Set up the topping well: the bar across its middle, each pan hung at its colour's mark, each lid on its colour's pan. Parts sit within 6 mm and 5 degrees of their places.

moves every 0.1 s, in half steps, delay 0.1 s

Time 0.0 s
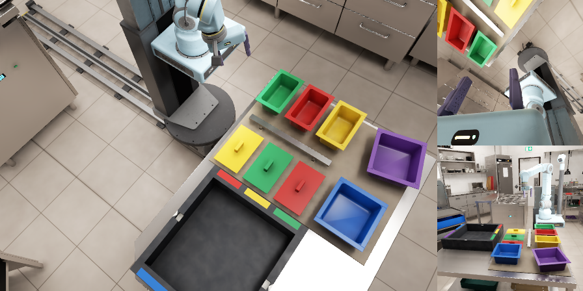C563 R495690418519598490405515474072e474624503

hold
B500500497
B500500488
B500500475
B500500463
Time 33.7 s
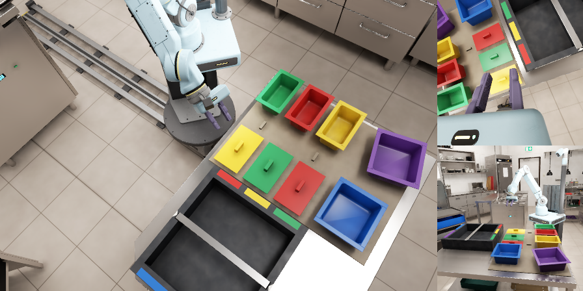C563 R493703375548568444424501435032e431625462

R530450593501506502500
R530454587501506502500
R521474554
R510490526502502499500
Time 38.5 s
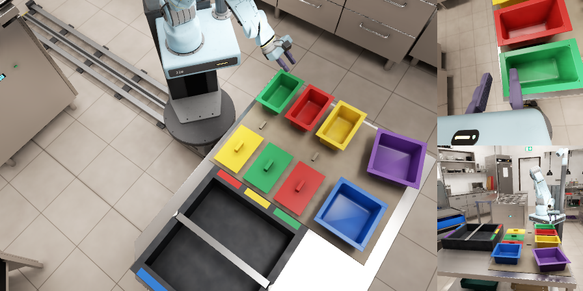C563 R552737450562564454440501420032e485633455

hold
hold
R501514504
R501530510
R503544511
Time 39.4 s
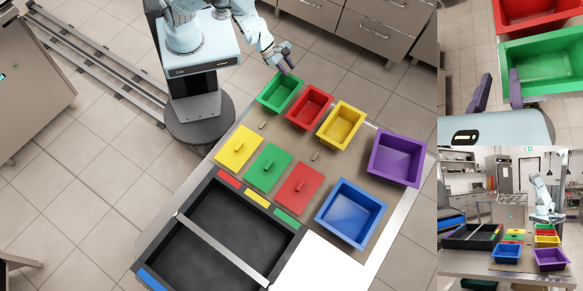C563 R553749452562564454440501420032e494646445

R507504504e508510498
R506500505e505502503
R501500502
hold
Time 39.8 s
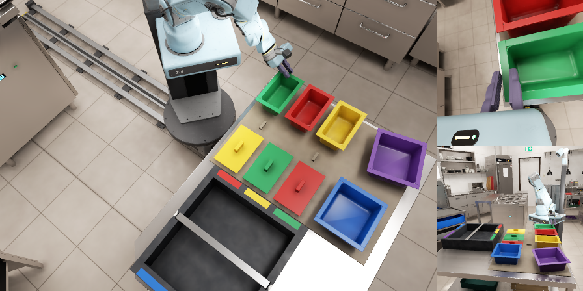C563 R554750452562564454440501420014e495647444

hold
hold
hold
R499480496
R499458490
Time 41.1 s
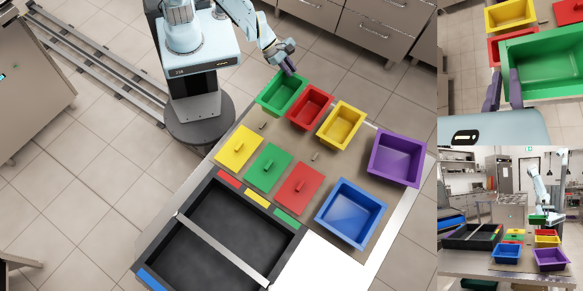C563 R551724431562564454440501420014e469627458

R483498394
R482498393
R483500396
R483502396
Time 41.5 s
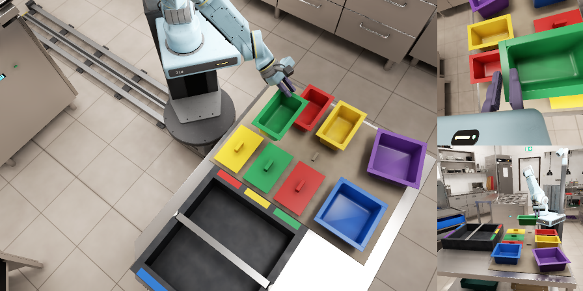C563 R548722409562564454440501420014e462631450

R483500396
R483498396499502498500
R485500394
R485500394
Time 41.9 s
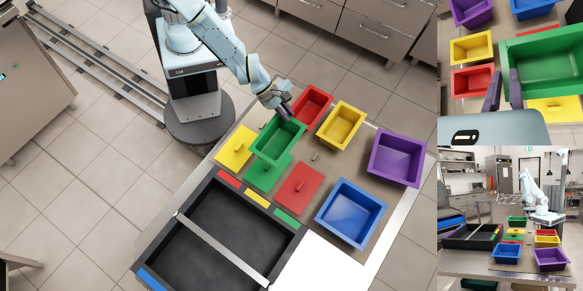C563 R544722383562564454440501420014e458640438

R484498398
R483498396
R486500398
R486500398
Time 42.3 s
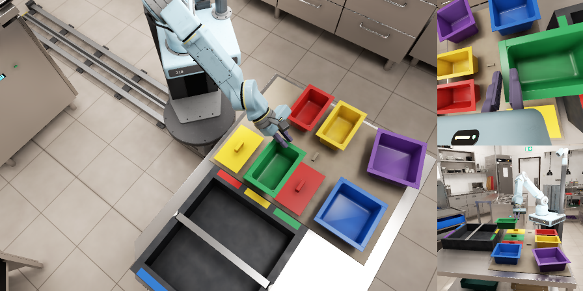C563 R541722363562564454440502420014e459646433

R483500396
R483498396
R486498398e520568456
R488498403e523574458
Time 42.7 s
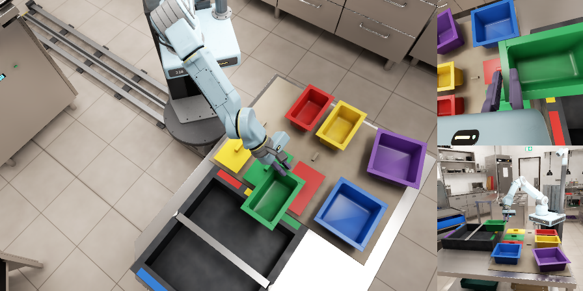C563 R538722340562564454439502420014e464657425

R485502410
R489502424
R492504438
R494506454
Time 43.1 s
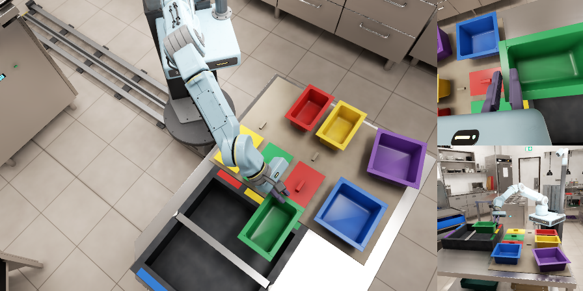C563 R535723321562564454439502421014e469673416

R495506468
R498502486
R499498496500500500500
R499498498
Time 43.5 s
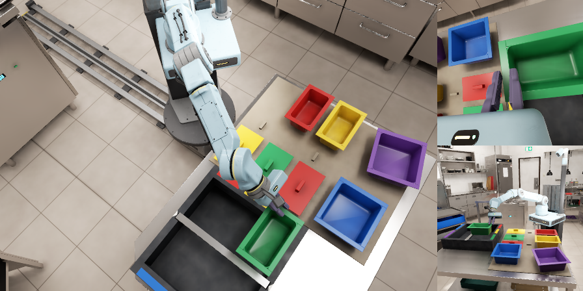C563 R534724314562564454439502421014e473684413

hold
hold
hold
R502514491
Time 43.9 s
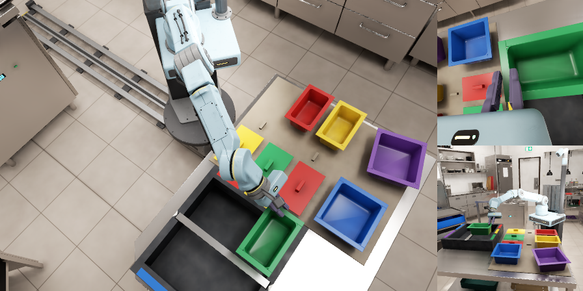C563 R534724314562564454439502421014e473684413

R501534481499498498500
R501560483
R502570493
R502566499
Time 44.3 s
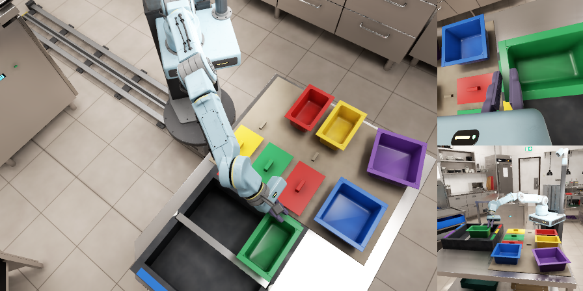C563 R534731311563563455440503420014e475693411

R500558500
R500542500
R500524500
R500512500
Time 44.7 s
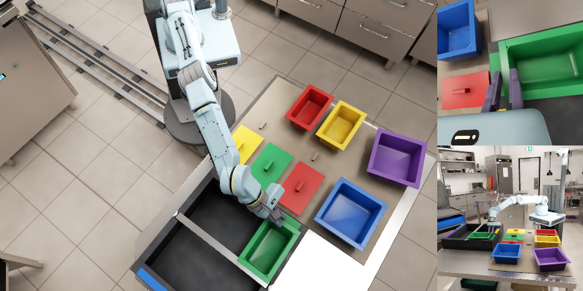C563 R534743311563563455440503420014e474699410

hold
hold
R500500500500500500510
R500500500500500500509
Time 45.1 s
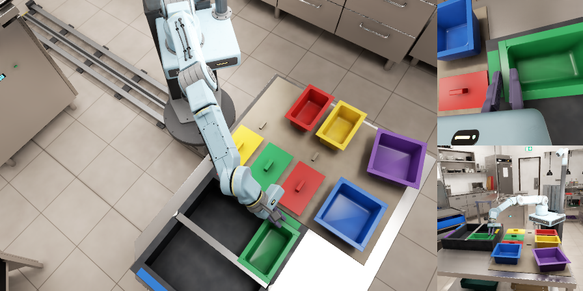C563 R534745311563563455440503420014e474700410

hold
hold
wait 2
R499486498
R502474501
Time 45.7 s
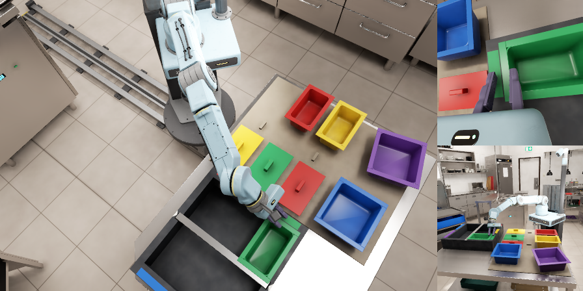C563 R534745311563563455440503420023e474700410

R519470515500498500500
R537476533500496500500
R557476550500496500500
R571474562499496498500
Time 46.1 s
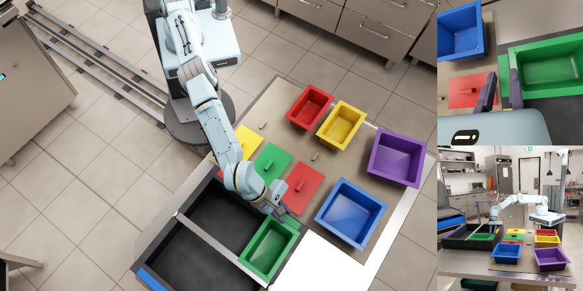C563 R539739315564563456441503419023e475689412

R582482569498494499500
R582494569498494501503
R584498571500494500500
R585498573499492498500
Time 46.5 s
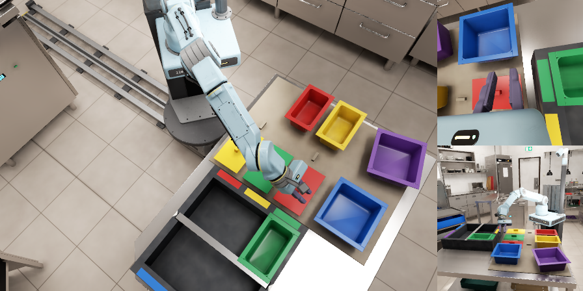C563 R557736330566562458445502417025e481678417

R584500571499492498500
R587502572499494498500
R584500571498494499500e540486523
R584498571498494499500e543488525
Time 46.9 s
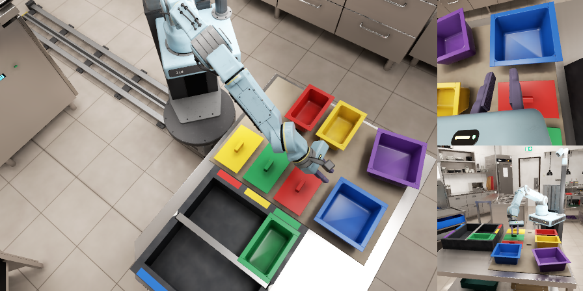C563 R576736346569561460449502414026e490674422

R585500573500494500503e550492529
R585500573500494500500e554494532
R584500571499494498500e557496535
R584498571498492499500e560500538
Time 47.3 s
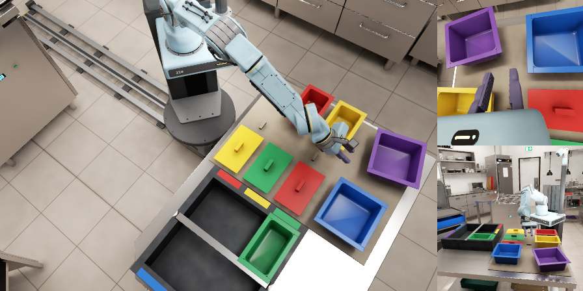C563 R594736362571560463453502412029e502673429

R587500572498492499500e560504540
R584500571498494499500e559506543
R579502568499494498500
R572506564500494500500
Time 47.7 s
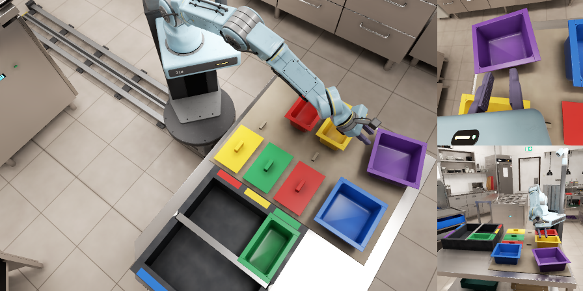C563 R610736375573559466457501410029e511674436

R554508546500496500500
R534508529
R516506512
R506502505
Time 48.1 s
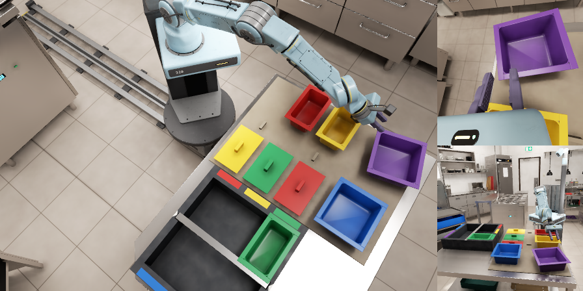C563 R622738386574559468460501408029e521677443

hold
hold
hold
R511514501
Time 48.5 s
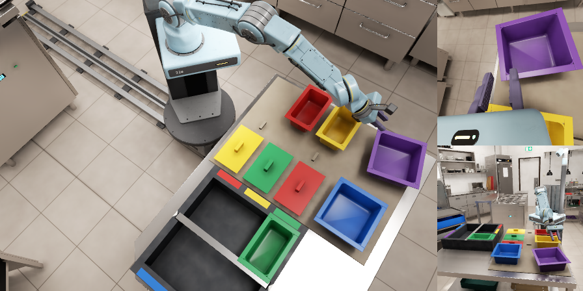C563 R623738387574559468460501409029e521677443

R521528502
R532544503500498500500
R532546501498498499500
R525544501
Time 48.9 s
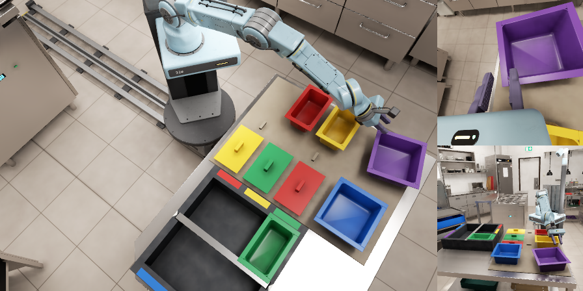C563 R627744387574559468460501408029e525683444

R516532499500500500471
R509516502
R506506506
hold
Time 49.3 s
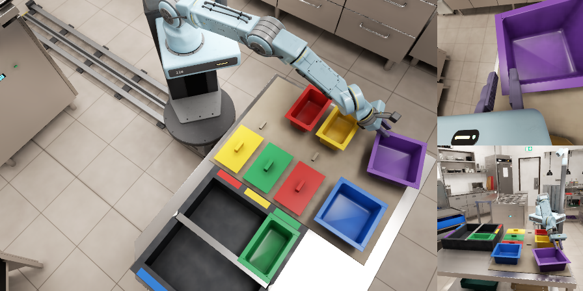C563 R631750387574559468460501408016e528692445

hold
hold
hold
hold
